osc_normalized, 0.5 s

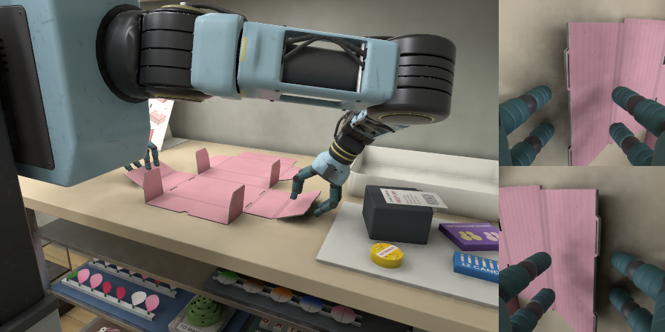R 454 -305 880, 1 47 -88, -1 -88 -47, 50, tips 19 -33 131, 19 33 131, -19 33 131, -19 -33 131. L 462 212 879, -1 -47 -89, -2 -88 47, 50, tips 18 33 131, 19 -33 131, -19 -33 131, -19 33 131. Base. Camera -280 -494 1223, 85 40 -33, 43 -90 1

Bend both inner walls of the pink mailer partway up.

[-0.005, 0.155, 0.170, 0.002, -0.109, 0.000, 0.10, 0.000, 0.000, 0.000, 0.000, -0.009, -0.001, 0.000, -0.010, -0.001, 0.000, 0.000, 0.000, -0.011, -0.155, 0.172, -0.005, -0.112, 0.000, 0.11, 0.000, 0.000, 0.000, 0.000, 0.007, -0.001, 0.000, 0.007, 0.002, 0.000, 0.000, 0.000, 0.000, 0.000, 0.000]
